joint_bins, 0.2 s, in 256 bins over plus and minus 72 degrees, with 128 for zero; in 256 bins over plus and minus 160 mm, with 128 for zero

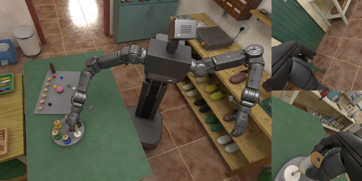R joints -1 61 2 100 47 -54 22, 511 -471 123, 13 -1 -99, 98 -16 13, 26, tips 13 19 105, 20 58 105, 5 58 105, -9 36 47, -19 35 43. L joints 32 122 -31 126 101 -43 23, 393 410 333, 0 0 -100, -100 0 0, 81, tips 13 10 103, 18 -89 104, 3 -90 105, -11 -90 102, -24 -88 86. Torso joints 815. Base. Camera 920 -145 1156, -61 -1 -79, -18 98 12

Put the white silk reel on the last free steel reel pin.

128 124 125 124 124 133 127 36 128 128 128 128 128 128 128 128 128 128 128 128 128 128 128 128 128 128 128 128 128 128 255 128 128 128 128 128 128 128 128 128 128 128 128 128 128 128 128 128 128 128
